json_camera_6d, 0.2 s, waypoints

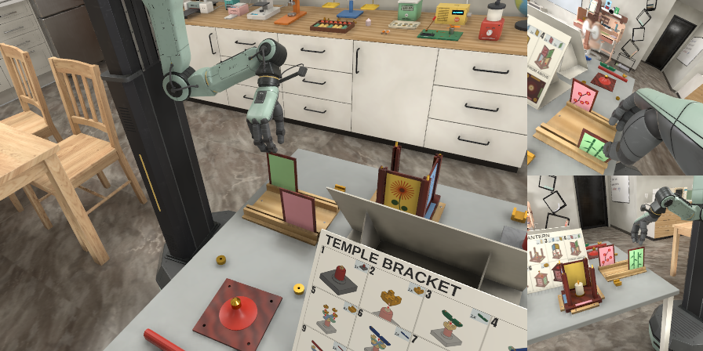R 36 -96 1175, 28 83 48, -55 55 -63, 34, tips 19 30 149, 31 83 150, 8 82 150, -13 49 79. Base. Camera 824, -11 -79 -60
{"arm": {"position": [0.036, -0.096, 1.175], "rotation": [0.788, 0.091, -0.609, -0.551, 0.549, -0.629], "gripper": 0.034, "thumb": [0.019, 0.030, 0.149], "index": [0.031, 0.083, 0.150], "middle": [0.008, 0.082, 0.150], "ring": [-0.013, 0.049, 0.079]}, "base": [0.000, 0.000, 0.000]}

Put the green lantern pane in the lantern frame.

{"arm": {"position": [0.036, -0.097, 1.175], "rotation": [0.794, 0.084, -0.602, -0.541, 0.549, -0.637], "gripper": 0.034, "thumb": [0.019, 0.030, 0.149], "index": [0.031, 0.083, 0.150], "middle": [0.008, 0.083, 0.150], "ring": [-0.013, 0.048, 0.078]}, "base": [0.000, 0.000, 0.000]}
